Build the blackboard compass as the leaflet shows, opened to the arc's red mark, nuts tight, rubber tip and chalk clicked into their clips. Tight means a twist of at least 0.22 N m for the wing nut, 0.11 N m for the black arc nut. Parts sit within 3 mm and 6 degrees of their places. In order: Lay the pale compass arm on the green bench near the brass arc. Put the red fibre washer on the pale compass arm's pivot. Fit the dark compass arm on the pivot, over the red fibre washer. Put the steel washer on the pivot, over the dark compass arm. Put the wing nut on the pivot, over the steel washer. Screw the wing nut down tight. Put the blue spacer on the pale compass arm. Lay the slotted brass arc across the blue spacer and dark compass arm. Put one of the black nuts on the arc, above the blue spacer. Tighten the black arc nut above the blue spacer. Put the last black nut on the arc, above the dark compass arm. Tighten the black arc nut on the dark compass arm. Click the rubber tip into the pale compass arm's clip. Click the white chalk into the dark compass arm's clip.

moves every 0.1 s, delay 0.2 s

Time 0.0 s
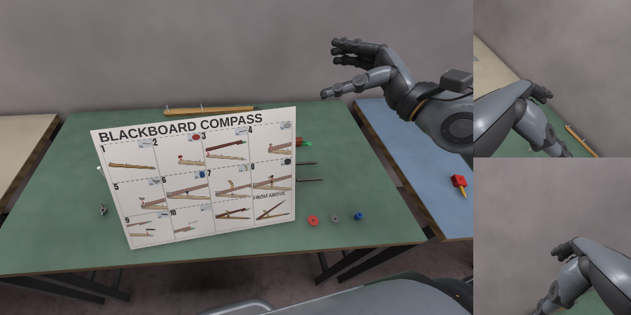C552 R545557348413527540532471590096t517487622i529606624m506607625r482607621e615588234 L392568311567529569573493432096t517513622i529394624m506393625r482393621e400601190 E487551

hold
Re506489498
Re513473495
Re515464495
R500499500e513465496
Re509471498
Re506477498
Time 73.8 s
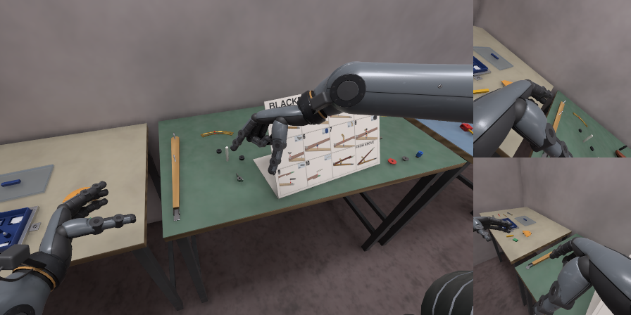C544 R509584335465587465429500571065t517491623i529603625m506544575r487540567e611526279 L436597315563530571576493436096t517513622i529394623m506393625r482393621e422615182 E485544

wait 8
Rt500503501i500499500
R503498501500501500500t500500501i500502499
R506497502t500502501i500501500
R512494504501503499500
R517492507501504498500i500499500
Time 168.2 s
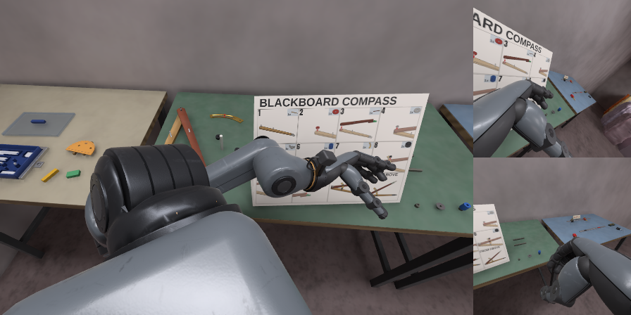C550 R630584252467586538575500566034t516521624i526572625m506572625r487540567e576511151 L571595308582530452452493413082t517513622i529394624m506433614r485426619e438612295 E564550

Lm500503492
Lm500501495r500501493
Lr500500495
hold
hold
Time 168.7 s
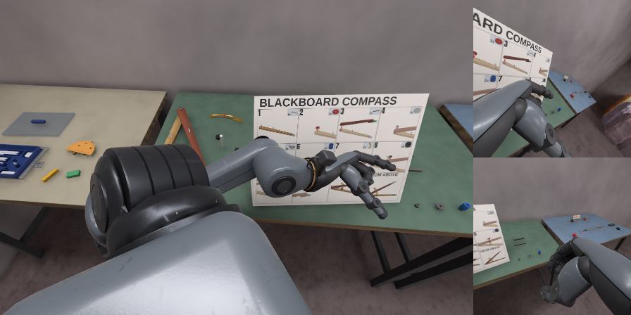C550 R630584252467586538575500566034t516521624i526572625m506572625r487540567e576511151 L571595308582530452452493413071t517513622i529395624m506456577r487460570e438612295 E564550

hold
R499500500
hold
R500500500500501500500
R500500500
hold
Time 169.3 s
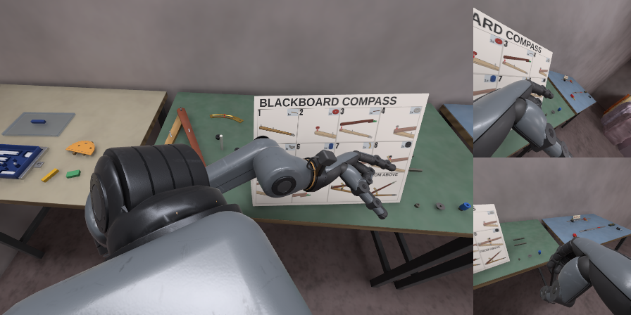C550 R629584252467586538575500566034t516521624i526572625m506572625r487540567e576511151 L571595308582530452452493413071t517513622i529395624m506456575r487460567e438612295 E564550

hold
hold
L501498498499500499500
L504493494496502496500e502500505
L507484486491504492500e503499513
L510476479484506489500e505498519
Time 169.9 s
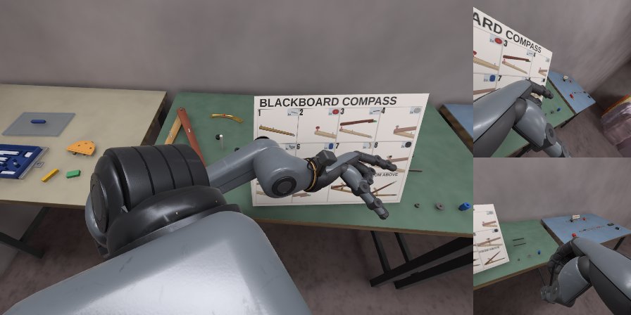C550 R629584252467586538575500566034t516521624i526572625m506572625r487540567e576511151 L571594307583528451451492413071t517513622i529395624m506456575r487460567e438613295 E564550

L511468473478508486500e508496524
L510463469472510484500e509494530
L507460467465513484500e511492535
L503460469459515486500e514489539
L501463476455517489500e515485541
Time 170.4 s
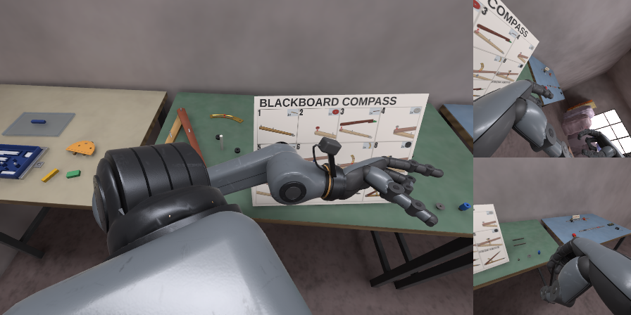C550 R629584252467586538575500566034t516521624i526572625m506572625r487540567e576511151 L576574291574479436433470432071t517513622i529395624m506456575r487460567e443610310 E564550

L500468484451518493500e517480542
L501476494449517498500e518475543
L503485503448515501500e518471542
L506494513448513504500e518468539
L509503523449510507500e516466535
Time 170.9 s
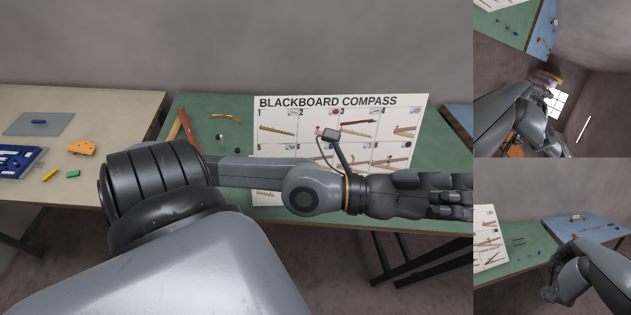C550 R629584252467586538575500566034t516521624i526572625m506572625r487540567e576511151 L576558285554426460417445490071t517513622i529395624m506456575r487460567e450603327 E564550

L510510531452506507500e514466529
L510515537456502507500e512465524
L508517540460499506500e510467519
L505517540465496504500e508470515
L502517539470494502500e506473512
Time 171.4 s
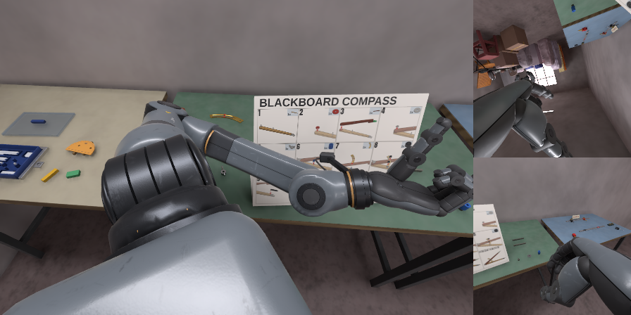C550 R629584252467586538576500566034t516521624i526572625m506572625r487540567e576511151 L582563305563428530426457551071t517513622i529395624m506456575r487460567e459581346 E564550

L500514535476493501500e504478509
L498510529482494500500e502482506
L498507521487495500500e501488504
L499504512493497500500e501494502
hold
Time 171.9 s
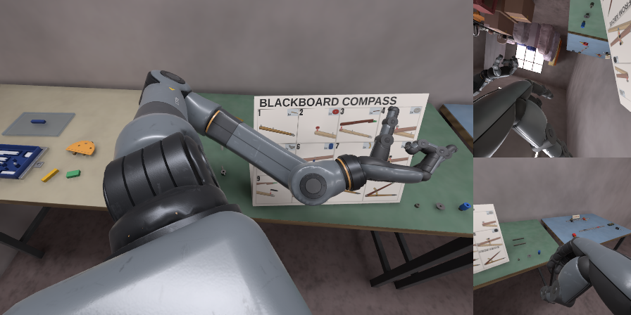C550 R629584252467586538575500566034t516521624i526572625m506572625r487540567e576511151 L582570323559448562421478557071t517513622i529395624m506456575r487460567e461569351 E564550

hold
hold
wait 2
Le505490503
Le509481506
Le510480506
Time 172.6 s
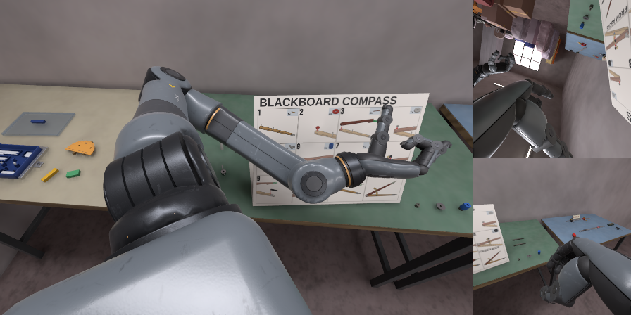C550 R629584252467586538576500566034t516521624i526572625m506572625r487540567e576511151 L582571324558449564420479556071t517513622i529395624m506456575r487460567e462567352 E564550

Le510479506
L500500500499500500500e509481505
Le511484503
Le511483503
hold
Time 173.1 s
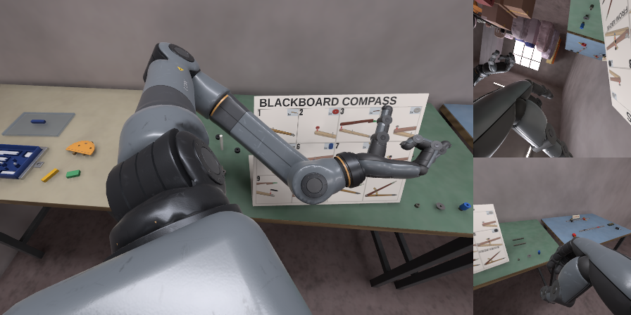C550 R629584252467586538575500566034t516521624i526572625m506572625r487540567e576511151 L582571324558450564420479556071t517513622i529395624m506456575r487460567e466559354 E564550

hold
L499500500
hold
hold
L500499501t500498501i500502501
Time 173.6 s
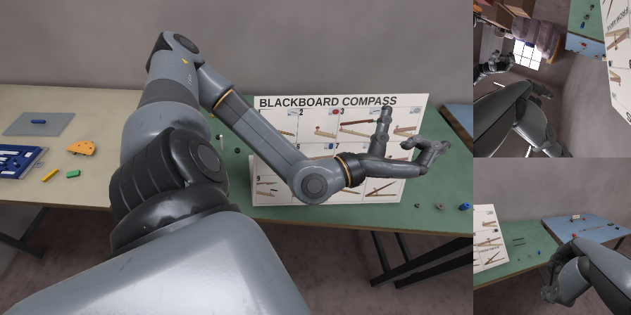C550 R629584252467586538575500566034t516521624i526572625m506572625r487540567e576511151 L582571324558450564420479556071t517513622i529395624m506456575r487460567e469554355 E564550

L501494504499498500500t500499500i500500501
L503487507496496501500t500498501i500502501
L505475513493493502500
L507465519491491503500t500496502i500502501e499481500
L509456525488488504500t500494502i500502501e503476499
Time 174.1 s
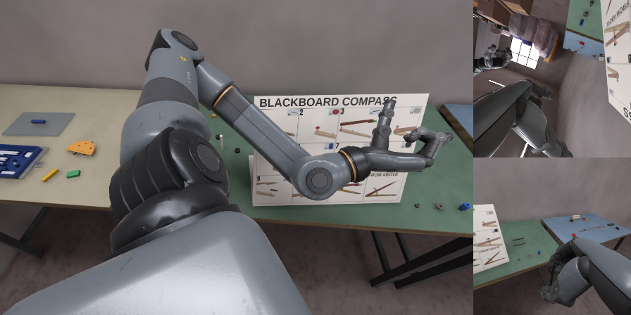C550 R629584252467586538575500566034t516521624i526572625m506572625r487540567e576511151 L583565328555454570417481553068t517511622i529397624m506456575r487460567e469552355 E564550

L510449529486486504500t500483503i499512503m500500498r500500498
L511447530485486504500t500497500i500505500m500500499r500500499
L511447531485485504500t500501499i500502499
L511446532485485504500i501497498m500500501r500500501
L512446532485485504500t500499499i500499498
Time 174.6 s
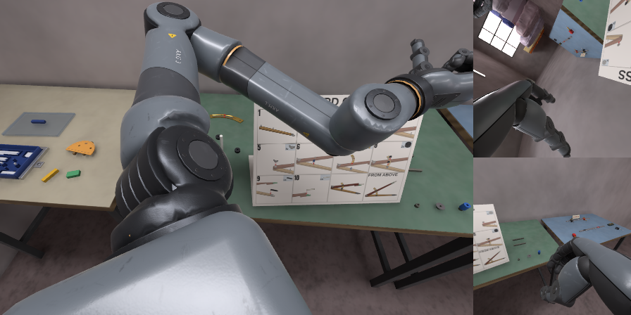C550 R629584252467586538575500566034t516521624i526572625m506572625r487540567e576511151 L588542343540475588408485537054t517501625i528406627m506456574r487460566e470542354 E564550

L515446532485485503500i500502498e536487500
L518448531485485503500t500496500i500504498
L524450530485486502500t500496500i500500499
L531453529485486500500t500496499i500502498
L536460526485486499500t500496500i500504500
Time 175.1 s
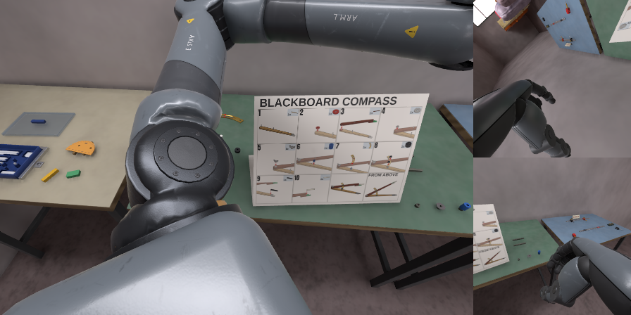C550 R629584252467587538576500566034t516521624i526572625m506572625r487540567e576511151 L596512362511507599402486512050t517500624i528410625m506456575r487460567e493534354 E564550

L537469521486486499500t500482500i498520498m500500497r500499498
L534482513488488498500t500498497i500502497m500501500r500499500
L529495505490489498500t500493499i500503500m500500499r500500499
R499499500 L524509497492490497500t501481497i499515497m500500498r500500498
L521518492493492497500t500503496i501499493m500500501r500501501
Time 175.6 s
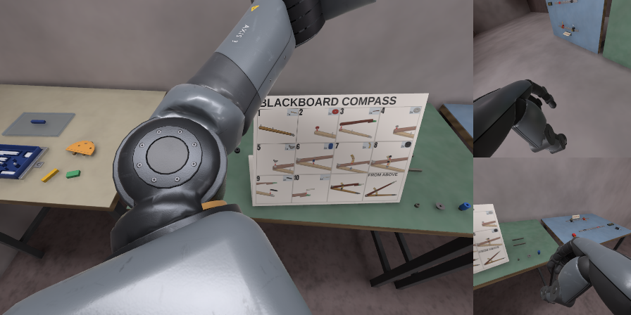C550 R629584252467586538576500566034t516521624i526572625m506572625r487540567e576511151 L613500371488532594401488491036t517490622i527418623m506457574r487459566e522526340 E564550

L519523490493492497500t500507493m500500502
L518523489493492497500t499509491i501491492r500500502
L518524488493492497500t500499490i500499493
L518525488493492497500t500496492i500503494
L517528487493492496500t500497495i500504496
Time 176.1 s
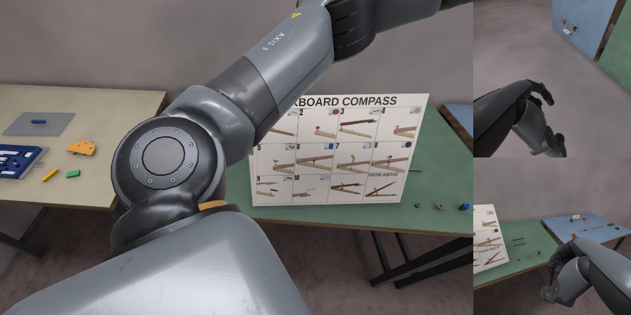C550 R629584252467587538576500566034t516521624i526572625m506572625r487540567e576511151 L623512365476545586403491477033t517487613i527420613m506456575r487460567e534528331 E564550

L515532487492491495500t500496498i500505499e513507486
L511539486491490493500t500496499
L508544485491489491500t500493499i499506498m500500499r500500499
L507551483491488489500t501484496i499514494m500500497r500500497
L506555483491487488500t500501500i500502500m500501500r500501500
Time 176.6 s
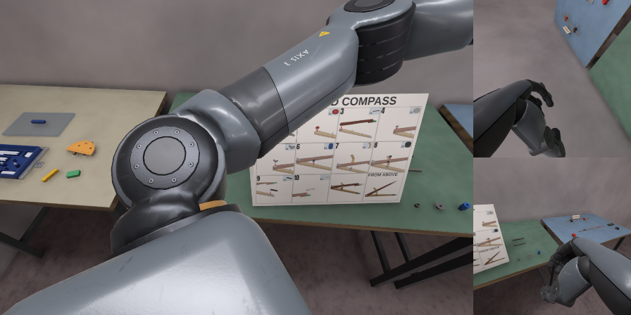C550 R629584252467586538575500566034t516521624i526572625m506572625r487540567e576511151 L630531357467561572408497461023t517481607i526427609m506456575r487460567e542534324 E564550

L505557483491486488500t500504501i501496502m500500501r500500501
L505557483490486488500
L504557483490486488500e502527498
L504556482490486487500
L504556483491486487500
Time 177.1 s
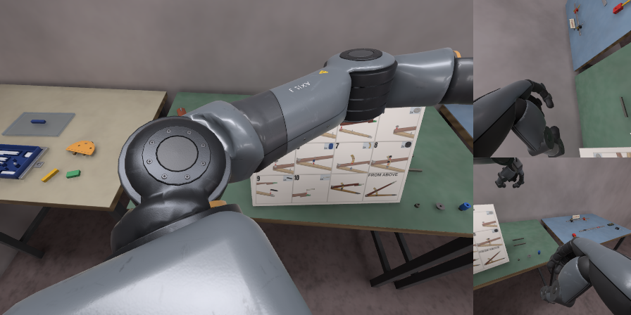C550 R629584252467586538575500566034t516521624i526572625m506572625r487540567e576511151 L633563347467579551422508438021t517480607i526428609m506456575r487460567e544550324 E564550

L504557483491486488500
L504558483490486488500
L503557482490487487500
L503557483491487487500e496529493
L503557483491486488500e495526491
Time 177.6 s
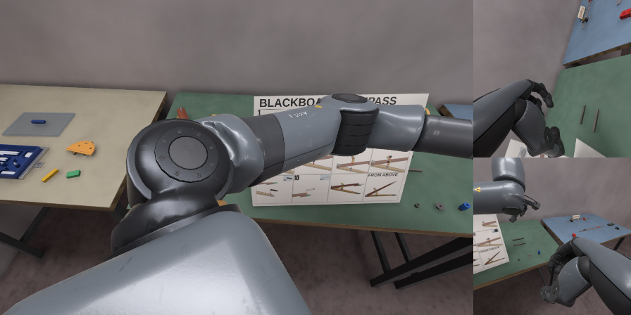C550 R629584252467586538575500566034t516521624i526572625m506572625r487540567e576511151 L635595336478593529443511419022t517480608i526427609m506456575r487460567e543568320 E564550

L503557483490486488500
L503557483491487487500
L503551484492488488500
L502543487493490491500
L502531491495492493500
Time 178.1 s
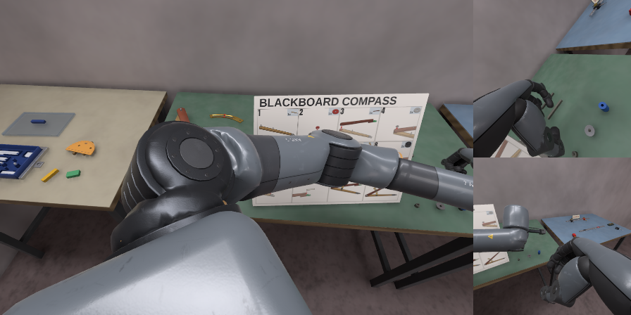C550 R629584252467586538575500566034t516521624i526572625m506572625r487540567e576511151 L637625326495599509467507406022t517480608i526427609m506456575r487460567e541582314 E564550

L501520494497495495500
L500509497498498498500
hold
hold
hold
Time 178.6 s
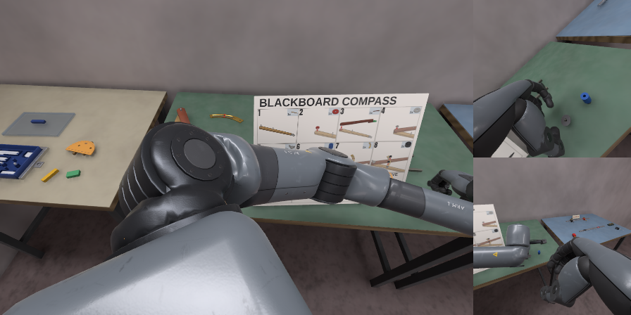C550 R629584252467586538575500566034t516521624i526572625m506572625r487540567e576511151 L638635323502600503475503403022t517480608i526427609m506456575r487460567e540586310 E564550

hold
L502504499
L503509499
L504515499t500496499i500503499m500500499r500500499
L505518500t500498500i500502500m500500501r500500501
L504516499t500495499i500504499m500500499r500500499
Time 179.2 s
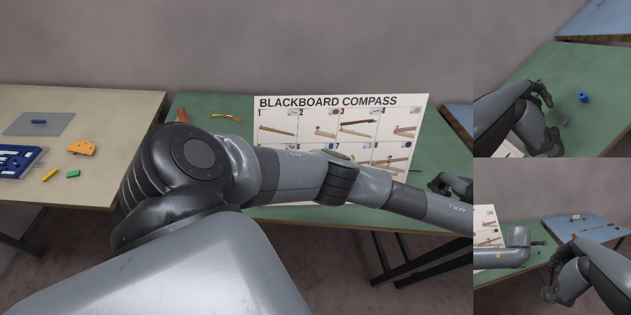C550 R629584252467586538575500566034t516521624i526572625m506572625r487540567e576511151 L639638323501600503475503403021t517479607i526428608m506456575r487460566e541586308 E564550

L502513500t501490498i499510497m500500497r500500497
L500509500t500500501i500501500m500501500r500500499
L500505500t500495499i499505499m500500499r500500499
L500502500t499505501i500495502m500500502r500500502
Lt499505502
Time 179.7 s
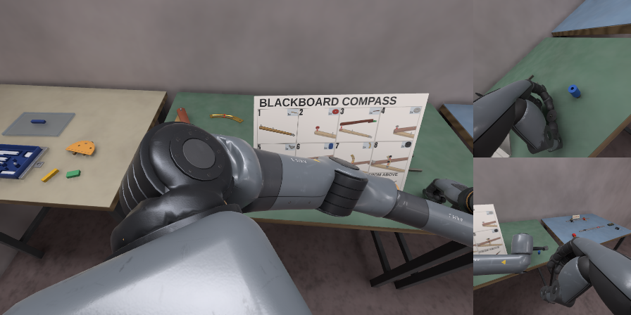C550 R629584252467586538575500566034t516521624i526572625m506572625r487540567e576511151 L640644323502600503475503403010t518473606i526434607m506457574r487460565e542586304 E564550

L500502500t499507502
Lt499507502
L499502499
L499499499t500506502
L499497499
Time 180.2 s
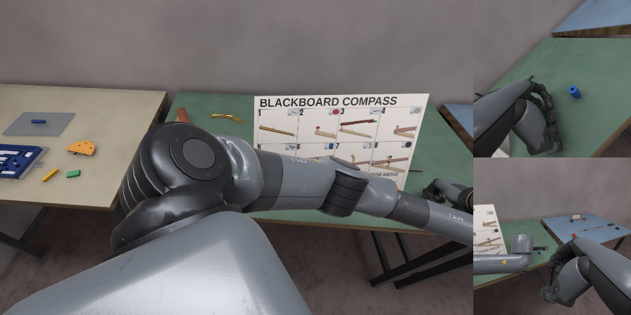C550 R629584252467586538575500566034t516521624i526572625m506572625r487540567e576511151 L641644323502600503475503403016t517477607i526431609m506456575r487460566e543586304 E564550

L500497499
L500498500t500498500
Li500502500
Lt500494499i499505500
Lt500495499
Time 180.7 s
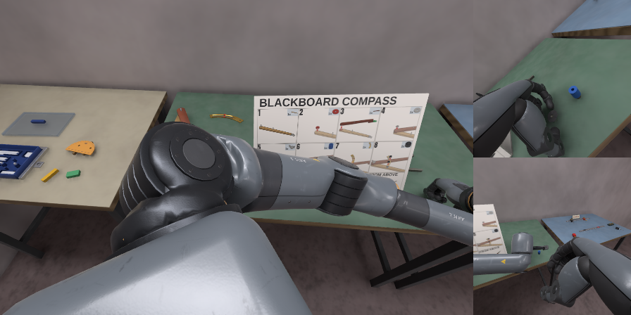C550 R629584252467586538575500566034t516521624i526572625m506572625r487540567e576511151 L640643322502600503475503403019t517479608i526431609m506456575r487460566e542586304 E564550

Li499505500
Lt500497500i499505500
hold
Lt500497500i500505500
Lt500497500i500500501
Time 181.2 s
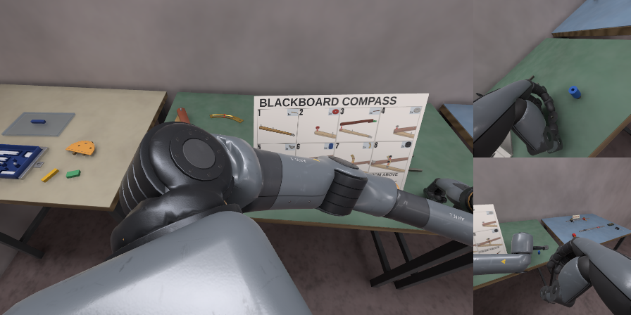C550 R629584252467586538575500566034t516521624i526572625m506572625r487540567e576511151 L640643322502600503475503403009t517473608i525439609m506456575r487460566e542586304 E564550

Lt500499499i500502499
Lt501496498i500505497m500500497r500500498
Lt501493497i499508495r500500497
Lm500500497
L500500500t501492498i499508497m500500497r500500497
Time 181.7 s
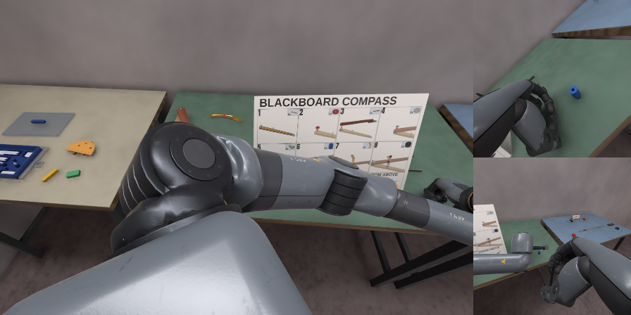C550 R629584252467586538575500566034t516521624i526572625m506572625r487540567e576511151 L640643323502600503475503403006t517471607i525441608m506456573r487460565e542586304 E564550

L500500500t501497500i500504500m500500497r500500497
L500497500t501499500i500502500m500500497
L500492500r500499498
L500486500
L499484500e499495509
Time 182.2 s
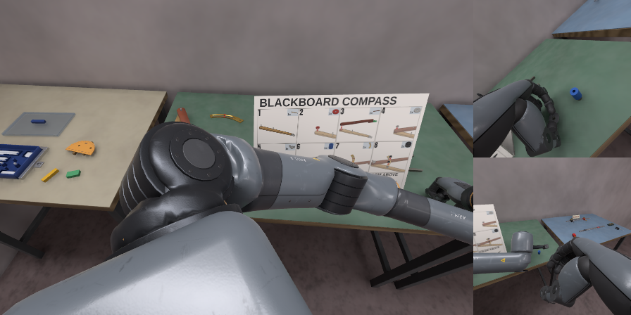C550 R629584252467586538575500566034t516521624i526572625m506572625r487540567e576511151 L640641323502600503475503403004t517470607i525442609m506456568r487459561e542586305 E564550

L499486500m500500501r500500501
L500492500
hold
hold
hold
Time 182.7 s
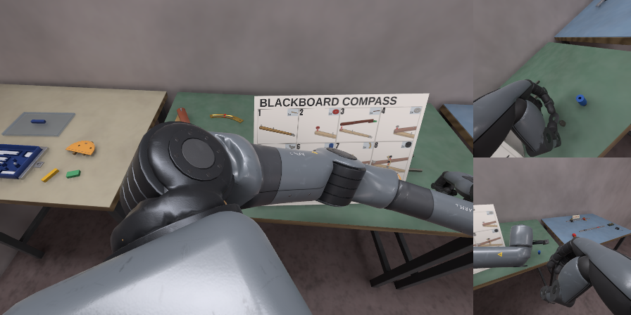C550 R629584252467586538575500566034t516521624i526572625m506572625r487540567e576511151 L640636322502600503475503403004t517470607i525442609m506456569r487459561e542584308 E564550

L499496500
L499492500
L496485500
L492476500
L485466500
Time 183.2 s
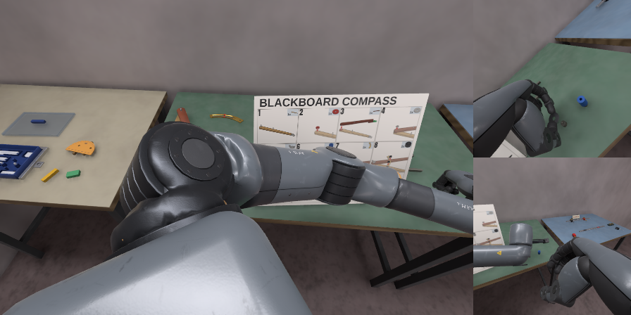C550 R629584252467586538575500566034t516521624i526572625m506572625r487540567e576511151 L640632322502600503475503403004t517470607i525442609m506456569r487459561e542584309 E564550

L480459499
L475454499
L472450498e488496522
L471449497
L472449497e492484522
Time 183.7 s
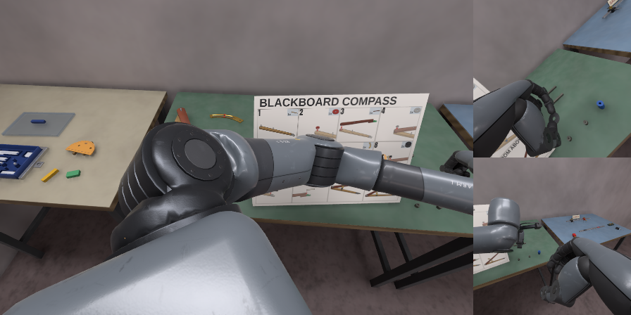C550 R629584252467586538575500566034t516521624i526572625m506572625r487540567e576511151 L629610322502600503475503403004t517470607i525442609m506456569r487459561e536584320 E564550

L475455498e491461535
L479462498500500501500e490444539
L480466499500500501500e489443532
L477461498e486441526
Re500500500 L472453498e482438522
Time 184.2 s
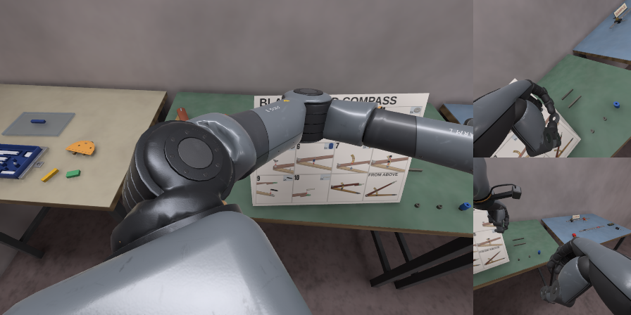C550 R629583252467586538575500566034t516521624i526572625m506572625r487540567e576511151 L616587321502600503475504403004t517470607i525442609m506456569r487459561e530564336 E564550

L470449498e479438516
L471449497e478443510
L474454497e480453505
L478462498e482463502
L485473499e485470500
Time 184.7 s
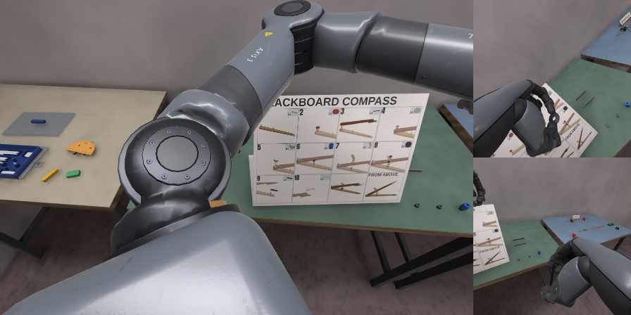C550 R629583252467586538575500566034t516521624i526572625m506572625r487540567e576511151 L601562320502600503475504403004t517470607i525442609m506456569r487459561e520534345 E564550

L491482500e489477498
L495490500e494487498
hold
hold
hold
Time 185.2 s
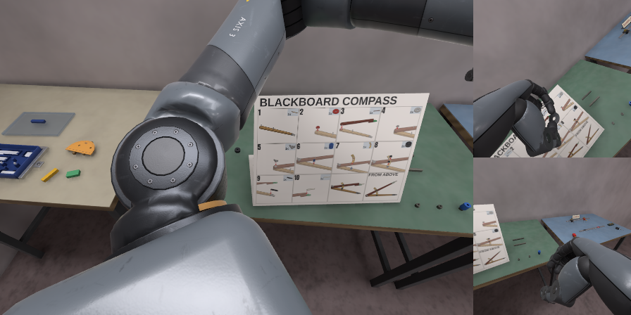C550 R629583252467586538575500566034t516521624i526572625m506572625r487540567e576511151 L596553319502600503475503403004t517470607i525442609m506456569r487459561e514524344 E564550

B499500498
B495500493
B488500484
B481500473
R498498497 L498497497 B475501464
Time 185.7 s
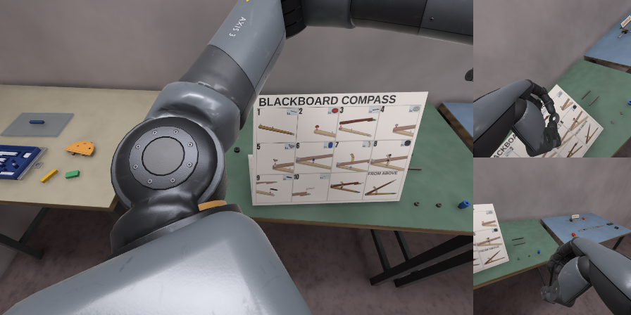C550 R629584252467586538575500566034t516521624i526572625m506572625r487540567e576511151 L596553319502600502475503403004t517470607i525442609m506456569r487459561e514524344 E564550

R498498496 B470501456
B464502449
L500500499 B459502443
B454503437
R498499499 B450503432
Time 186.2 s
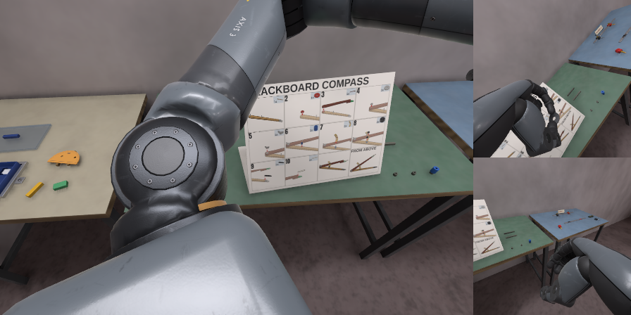C550 R629584252467586538575500566034t516521624i526572625m506572625r487540567e579511153 L596553319502600502475503403004t517470607i525442609m506456569r487459561e513524346 E564550

B447504427
R499499499 L498499499500501500500 B445504424
B443504421
B441505420
B441505418
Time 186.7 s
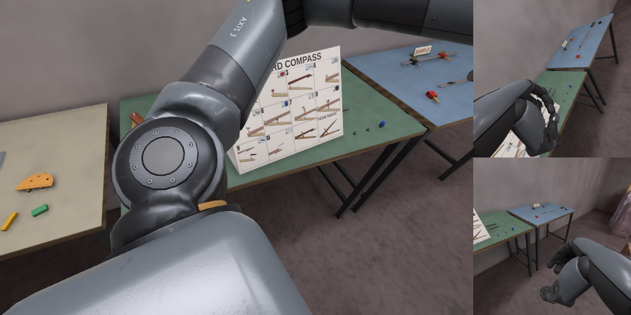C550 R629584251467586538575500566034t516521624i526572625m506572625r487540567e576511151 L597553319501600503474503403004t517470607i525442609m506456569r487459561e514524344 E564550

B441505420
B442504423
R499500501 B444504425
B447504427
B449504430
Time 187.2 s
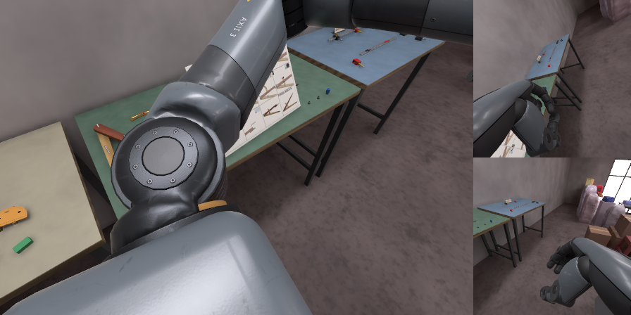C550 R630583251467586538575500566034t516521624i526572625m506572625r487540567e576511151 L597553319502600503474503403004t517470607i525442609m506456569r487459561e515524345 E564550

B453504436
B458503443
R500500502 B463502451
B468502459
L500501503 B474502465
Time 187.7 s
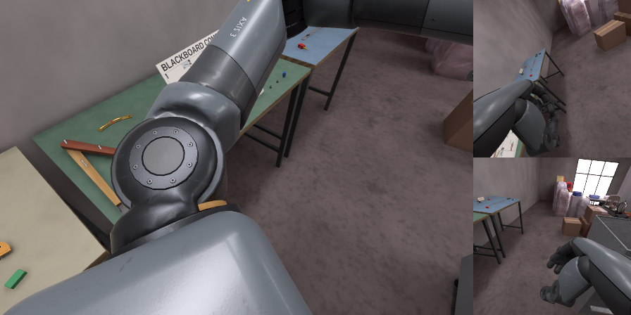C550 R630583251467586538576500566034t516521624i526572625m506572625r487540567e576511151 L597553319502600503474503403004t517470607i525442609m506456569r487459561e515524345 E564550

R501500502 B480501473
B486501483
R501501503 L501501503500499500500 B493501490
B498501498
Li500503498 B500501505
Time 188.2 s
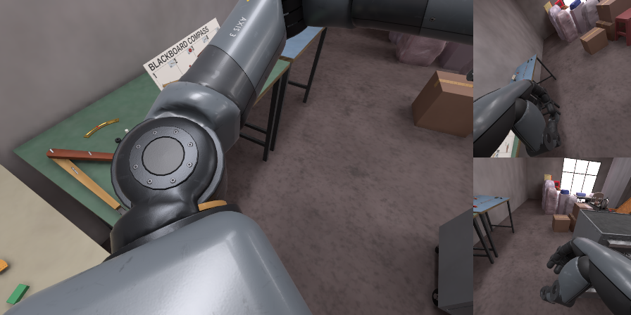C550 R630583252467586538576500566034t516521624i526572625m506572625r487540567e576511151 L597553319502600503475503403004t517470607i525442609m506456569r487459561e515524345 E564550

B500501513
B500501522
R498499500 L498499500 B500501531
B500501539
R499500502 L499500502 B500501546
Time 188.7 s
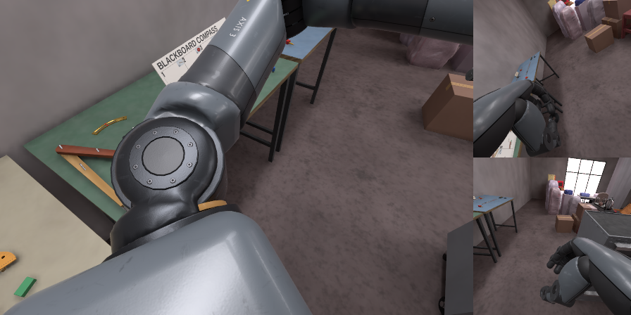C550 R629583252467586538575500566034t516521624i526572625m506572625r487540567e575511150 L596553320502600503475503403004t517470607i525442608m506456569r487459561e516524344 E564550

R500500502 B500501552
L499500501 B500501558
B500501564
B500501569
R499500501500499500500 B499501574
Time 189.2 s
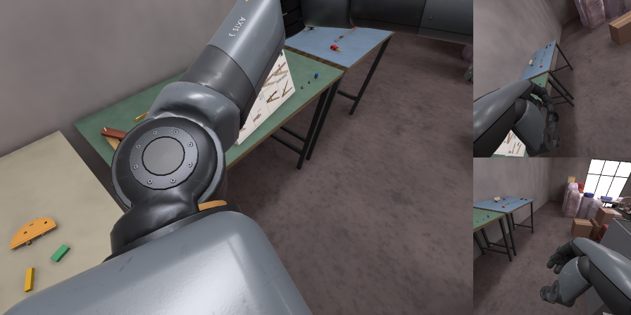C550 R629583252467586538575500566034t516521624i526572625m506572625r487540567e576511151 L596553320502600503475503403004t517470607i525442608m506456569r487459561e514524345 E564550

B499501577
B499501581
B500501583
L499500500 B499501584
B499501584
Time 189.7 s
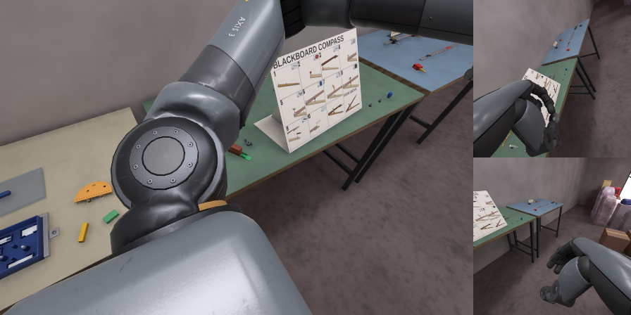C550 R629583252467586538575500566034t516521624i526572625m506572625r487540567e576511151 L596553320502600503475503403005t517470607i525442608m506456569r487459561e514524345 E564550

B499501584
R499499500 B499501584
B499501582
B499501579
B499502575
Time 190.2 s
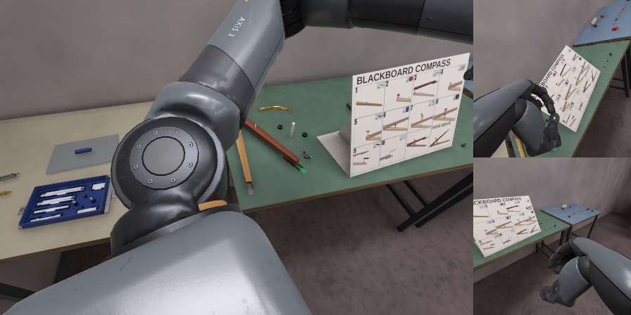C550 R629583252467586538575500566034t516521624i526572625m506572625r487540567e576511151 L596553320502600503475503403005t517470607i525442608m506456569r487459561e514524344 E564550

B499502571
B499502566
R500500499 B499502561
B499502555
B499502549
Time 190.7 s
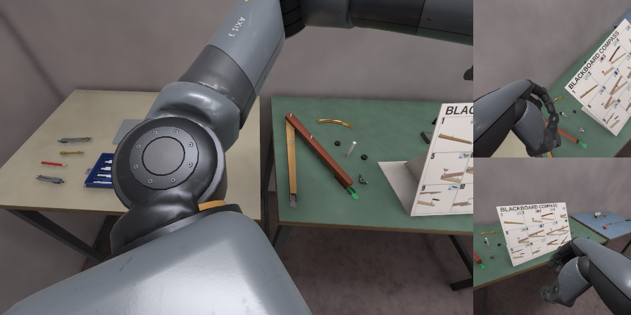C550 R629583252467586538575500566034t516521624i526572625m506572625r487540567e576511151 L596553320502600503475503403005t517470607i525442608m506456569r487459561e514524344 E564550

B499502541
R500500498 B499502534
L501499498 B500502526
B500502519
L501500499 B500502510
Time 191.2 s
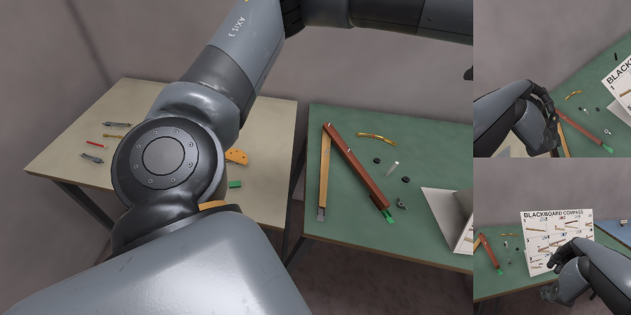C550 R629583252467586538575500566034t516521624i526572625m506572625r487540567e576511151 L596553320502600503475503403005t517470607i525442608m506456569r487459561e514524344 E564550

R501500499500501500500 B502502503
R500499498 L500500499 B513502500
B529502498
B543501489
B548500481
